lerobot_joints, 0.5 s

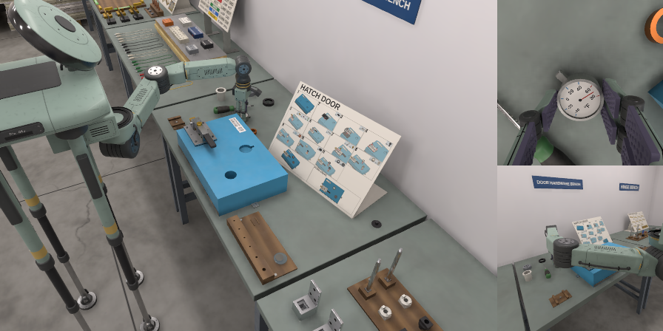R joints -56 98 90 75 82 93 27, 805 190 34, 0 0 -100, -72 -70 0, 48. Torso joints 608. Base. Camera 149 -1147 1042, 34 66 -67, 89 -46 0
{"j1.pos": -55.9, "j2.pos": 98.3, "j3.pos": 89.5, "j4.pos": 75.0, "j5.pos": 82.1, "j6.pos": 92.7, "j7.pos": 26.5, "grip.pos": 40, "t1.pos": 608.4, "forward.pos": 0.0, "left.pos": 0.0, "turn_left.pos": 0.0}

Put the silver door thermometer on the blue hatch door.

{"j1.pos": -55.5, "j2.pos": 100.4, "j3.pos": 88.1, "j4.pos": 73.7, "j5.pos": 80.5, "j6.pos": 94.9, "j7.pos": 27.1, "grip.pos": 32, "t1.pos": 608.4, "forward.pos": 0.0, "left.pos": 0.0, "turn_left.pos": 0.0}
